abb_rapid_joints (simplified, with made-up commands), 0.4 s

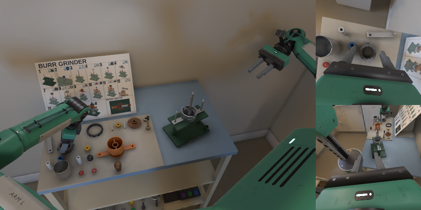R joints 93 47 -84 52 -31 107 -92, 665 -346 303, -31 82 -48, 93 36 1, 36. L joints 100 52 -119 89 75 -86 -48, 627 470 58, -2 45 -89, 100 4 0, 75. Torso joints 582. Base. Camera 26 197 841, 69 -15 -71, -18 -98 3
T_ROB_R: MoveAbsJ [93.0,47.0,-84.4,52.2,-30.8,107.0,-91.9], v10, fine, tool0;
T_ROB_R: g_MoveTo 35.8;
T_ROB_L: MoveAbsJ [99.8,51.8,-119.1,88.9,75.2,-85.8,-48.2], v10, fine, tool0;
T_ROB_L: g_MoveTo 75.4;
Set_torso [582.3];
Set_base [0.0,0.0,0.0];

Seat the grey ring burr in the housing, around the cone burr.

T_ROB_L: MoveAbsJ [98.9,51.4,-120.9,88.9,74.1,-82.7,-49.1], v50, fine, tool0;
Set_base [-0.1,0.0,0.0];
